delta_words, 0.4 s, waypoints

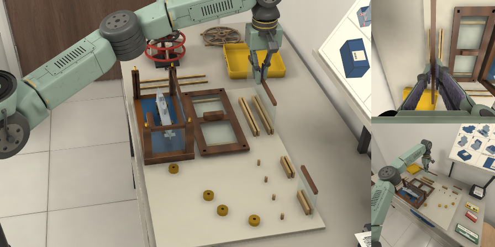R 201 743 1140, 2 100 1, -98 2 -18, 7. Base. Camera 891, 0 62 78, 100 0 0

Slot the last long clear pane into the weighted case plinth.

R left 101 up 87 near 19 tipaway 0 close 7 B500500500
